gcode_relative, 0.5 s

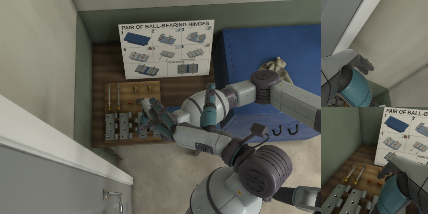R 796 -210 107, 41 21 -89, 35 -93 -6, 85, tips 21 -14 152, 22 129 153, 8 54 93. L 617 -145 707, 43 -82 -37, -85 -51 15, 119, tips 21 14 152, 30 -130 154, 6 -130 154. Base. Camera 602 88 1385, 8 -27 -96, -96 -29 0

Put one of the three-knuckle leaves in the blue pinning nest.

T1 G91 G1 X11.6 Y47.8 Z-5.7 A-1.2 B-5.4 C-0.3 S85.0
